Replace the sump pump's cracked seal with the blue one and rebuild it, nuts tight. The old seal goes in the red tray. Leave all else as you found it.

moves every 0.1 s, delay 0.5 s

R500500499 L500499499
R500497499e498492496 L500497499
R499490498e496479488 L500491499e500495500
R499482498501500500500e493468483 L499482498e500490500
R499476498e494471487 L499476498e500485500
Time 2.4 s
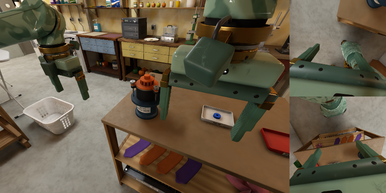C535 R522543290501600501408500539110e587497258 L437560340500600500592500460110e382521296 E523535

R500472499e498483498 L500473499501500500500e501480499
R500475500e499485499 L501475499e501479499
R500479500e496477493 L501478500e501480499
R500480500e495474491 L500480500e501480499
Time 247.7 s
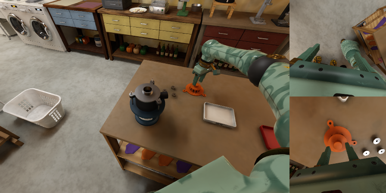C548 R580630393501600501416501445046e588554324 L372556274500600499592500538110e366520205 E477548

R501500500500500500460
R501500500500500500460
R500500499500500500462
hold
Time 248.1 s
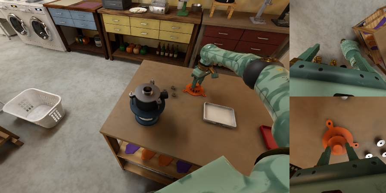C548 R580634393501600501416501445046e586556324 L372556274500600499592500538110e366520205 E477548

hold
hold
R500496500
R500491500
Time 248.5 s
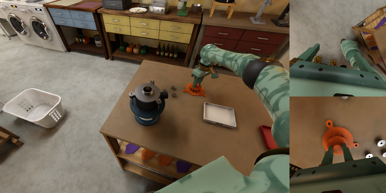C548 R580634393501600501416501445029e585556324 L372556274500600499592500538110e366520205 E477548

R499479499
R497467497e516480497
R493455494
R488448491
R480446487499500501500
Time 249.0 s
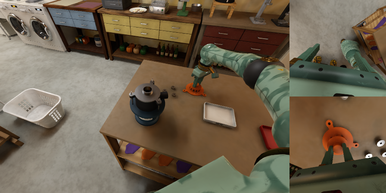C548 R580633393501600501416501445028e586556324 L372556274500600499592500538110e366520205 E477548

R474448483
R468453478
R463458476
R459463473
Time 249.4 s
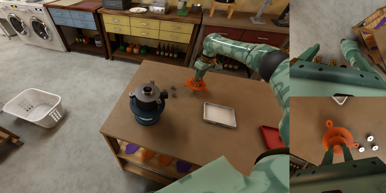C548 R578618392501600502416502446028e592549322 L372556274500600499592500538110e366520205 E477548

R456467472
R453472471498500500500e492484505
R452475470e488484507
R451478469e485485508
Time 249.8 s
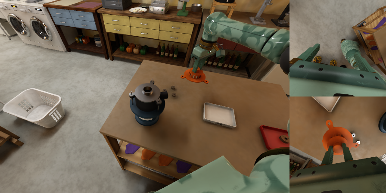C548 R566598385501600502416502446028e599540319 L372556274500600499592500538110e366520205 E477548

R449481468e482486509
R449485467e477486511
R449488468
R449491468
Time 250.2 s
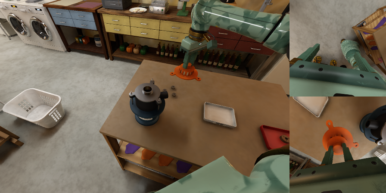C548 R547584373501600501416502446028e598533320 L372555274500600499592500538110e366520205 E477548

R451495469
R457498473
R466501479
R479503487
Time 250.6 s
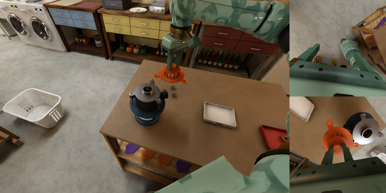C548 R526577360501600501416501446028e590527324 L372556274500600499592500538110e366520205 E477548

R490503493500500500500
hold
hold
hold
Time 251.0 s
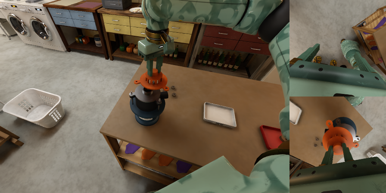C548 R507576348501600501416501446028e578523328 L372556274500600499592500538110e367520205 E477548

R500503500
R500506500
R501511500
R501515500499500500500
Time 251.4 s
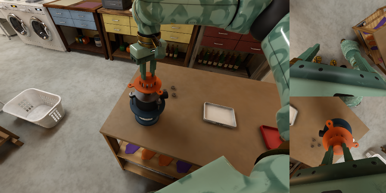C548 R502577346501600501416501446028e573522329 L372556274500600499592500538110e366520205 E477548

R501515500
R500512500
R500508499
R500504499
hold
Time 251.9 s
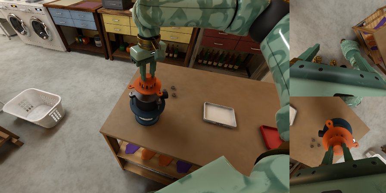C548 R502579346501600501416501446028e573524330 L372556274500600499592500538110e366520205 E477548

hold
hold
R500502500
R500504500
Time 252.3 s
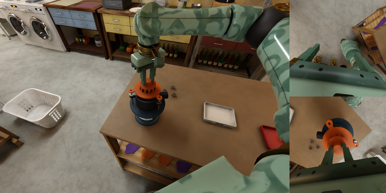C548 R502585346501600500416501446028e573527330 L372556274500600499592500538110e366520205 E477548

R501506499
R501507500
R500506500
R499503500
R500502499
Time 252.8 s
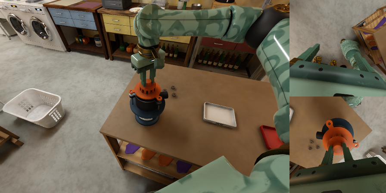C548 R502586346501600500416501446028e573528330 L372556274500600499592500538110e366520205 E477548

hold
R500502500500501500500
hold
hold
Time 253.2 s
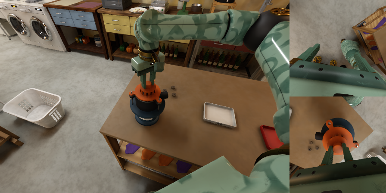C548 R503588346501600500416501446028e573529330 L372556274500600499592500538110e366520205 E477548

R500502500499500499500
hold
hold
R500502499500500500500
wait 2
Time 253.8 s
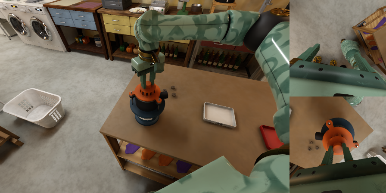C548 R502589346500600501416501446028e573529330 L372556274500600500592500538110e366520206 E477548

R500502500499500499516
hold
R500501500500500500500
hold
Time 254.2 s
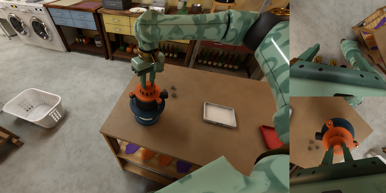C548 R502588346501600501416501446028e573529330 L372556274500600500592500538110e366520205 E477548

hold
R500496499
R500492499
R501483500500497500500
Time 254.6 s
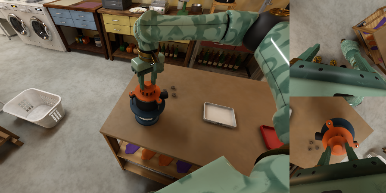C548 R502589346501600500416501446044e573529330 L372556274500600499592500538110e366520205 E477548

R503476501500491500492
R509476506500481500500
R515482512500471500500
R525496521500464500500
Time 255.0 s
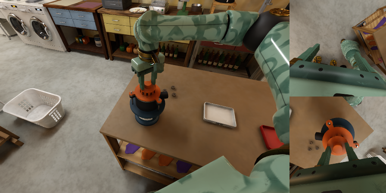C548 R502589346501600500416501446044e573529330 L372556274500600500592500538110e366520205 E477548

R533510528500460500500
R539523532500461500500
R540531533501464500500
R539536532501466500500
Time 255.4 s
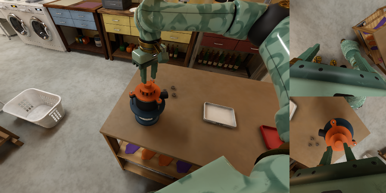C548 R504580347501600501424501435036e574526330 L372556274500600500592500538110e366520205 E477548

R537540530501468500500
R534544528501469500500
R532548527501470500500
R528551524501470500500
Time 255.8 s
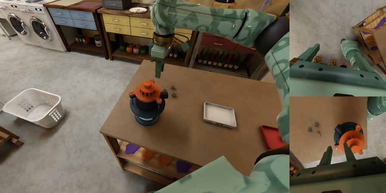C548 R517583358501600500470500405036e583533328 L372556274500600500592500538110e366520205 E477548

R523553520502470500500
R516551514502472500500
R510545509502475500500
R505531505501482500500
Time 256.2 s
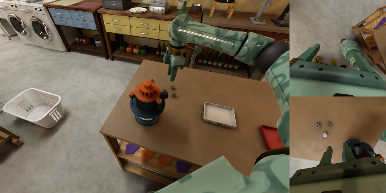C548 R533600371501600499518499402036e589546325 L372556274500600500592500538110e366520205 E477548

R502518502501490500500
R499507501
R499502500
hold
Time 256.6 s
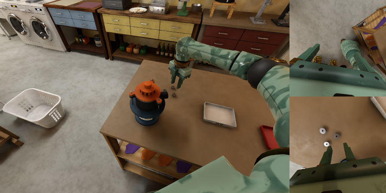C548 R543622379501600499557499418036e588557323 L372556274500600500592500538110e366520205 E477548

hold
R500503500
R500507500
R500513500
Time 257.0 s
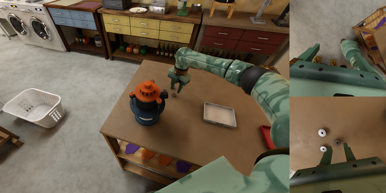C548 R545631380501600500571499429036e586561322 L372556274500600500592500538110e366520205 E477548

R500517500
R500518500
R500516499
R500510500
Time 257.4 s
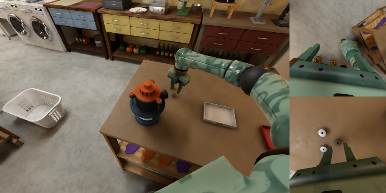C548 R544632380501600500571499429036e585562322 L372556274500600499592500538110e366520205 E477548

R500505500
R500502500
hold
hold
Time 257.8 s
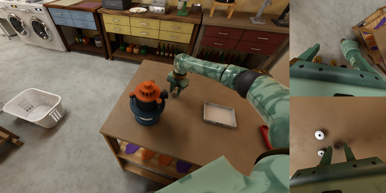C548 R544639380501600500571499429036e583565322 L372556274500600499592500538110e366520205 E477548

R500499499501500500464
hold
R500500499500500500500
R500500500
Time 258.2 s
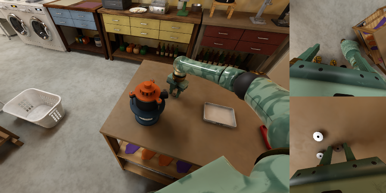C548 R544642380501600500571499429036e582566322 L372556274500600499592500538110e366520205 E477548

hold
hold
R500497500
R500492500500499500500
R500481499500494500500
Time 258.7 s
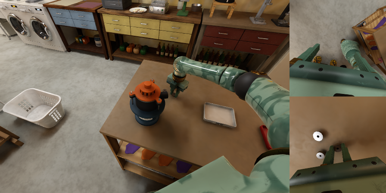C548 R544642380501600501571500429023e583566322 L372556274500600499592500538110e366520205 E477548

R498469498500488500500
R495457496500479500500
R491449494500470499500
R486446492499464499500
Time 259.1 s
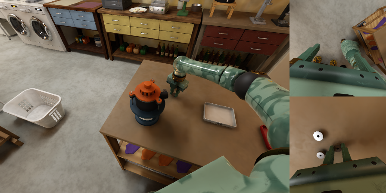C548 R544641380501600501571500430023e583566322 L372556274500600499592500538110e366520205 E477548

R480446490499460500500
R475448487499458500500
R471451484500457500500e492480508
R466456482500455500500
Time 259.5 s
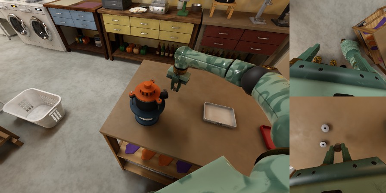C548 R543626379501600501585500448023e586561322 L372556274500600499592500538110e366520205 E477548

R464459481499452499500
R463465481499450499500
R464471482499450500500
R469480484500451500500
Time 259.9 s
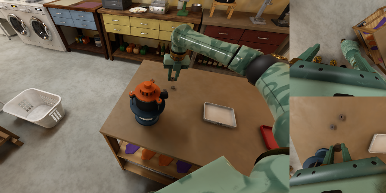C548 R534604375501600501600499504023e587554324 L372556274500600499592500538110e366520205 E477548

R475488487500454500500
R483495491500461500500
R490499495499469500500
R496501497499479500500
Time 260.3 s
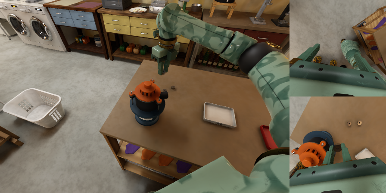C548 R518588368501600501573498568023e579547328 L372556274500600499592500538110e366520205 E477548

R499501498500488500500
hold
R500500500
R500500500
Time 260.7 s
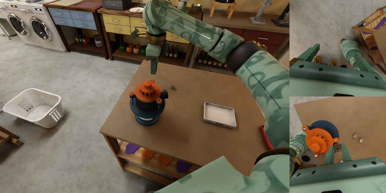C548 R509584363501600501519499598023e571547331 L372556274500600499592500538110e366520205 E477548

hold
hold
R501503499500498500500
R500506499500497500500
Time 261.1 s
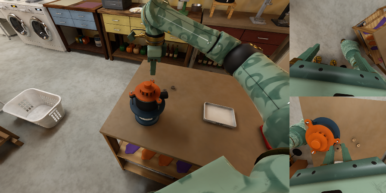C548 R508584363501600501503499600023e570549331 L372556274500600499592500538110e366520205 E477548

R500511499500496500500
R500515500500496501500
R501515500500497501500
R501512500
R500508499
R500505499
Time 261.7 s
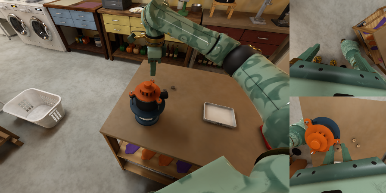C548 R508586362501600500501500600023e570550330 L372556274500600499592500538110e366520205 E477548

hold
hold
hold
R500502500
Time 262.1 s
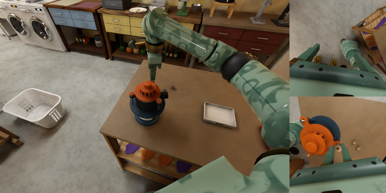C548 R508592362500600500497500600023e570555329 L372556274500600499592500538110e366520205 E477548

R500505500500503500500
R500505500500520500500
R500503500500539500500
R500502500500552500500
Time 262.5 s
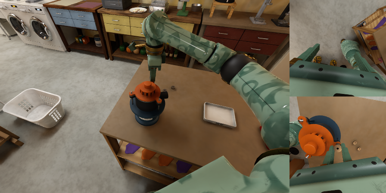C548 R508593362500600500497500600023e570556329 L372556274500600499592500538110e366520205 E477548

R500502500500558500500
R500502500500560500500
R500502500500561500500
R500502500500562500500
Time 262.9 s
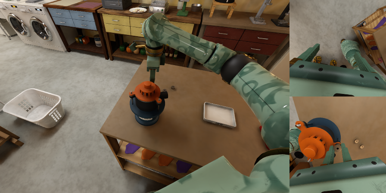C548 R508594362501600500516500599023e570556329 L372556274500600500592500538110e366520206 E477548

R500502500500562500500
R500502500500561500500
R500502500500561500500
R500502500500561500500
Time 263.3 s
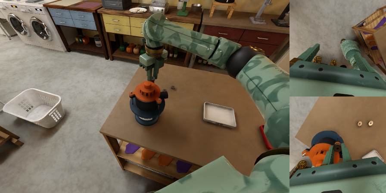C548 R508594362500600501584499554023e572551330 L372556274500600500592500538110e366520206 E477548

R500502500499561500500
R500501500499561500500
R500501500500561500500
R500501500500561500500
